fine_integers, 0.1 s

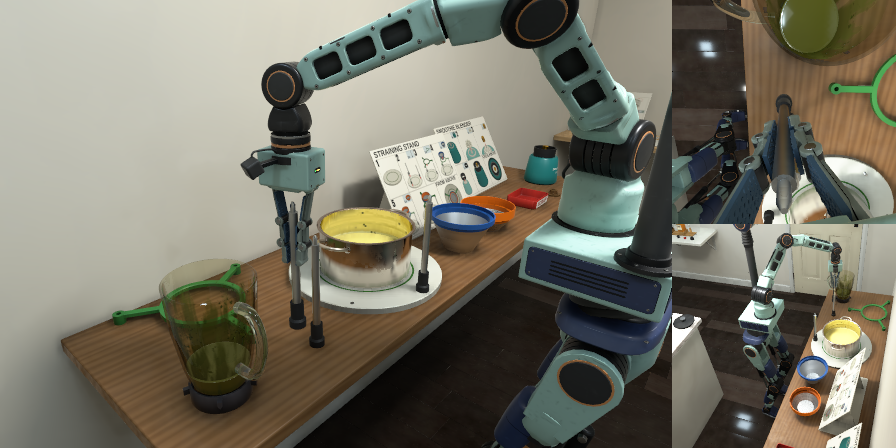R 388 447 221, -1 1 -100, 96 28 0, 15. Base. Camera -152 932 564, 63 -68 -37, -74 -67 0
38828,44693,22120,-18833,-25037,-27,1458,0,0,0

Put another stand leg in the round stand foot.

38861,44655,24021,-18824,-25050,-35,0,2,-6,0
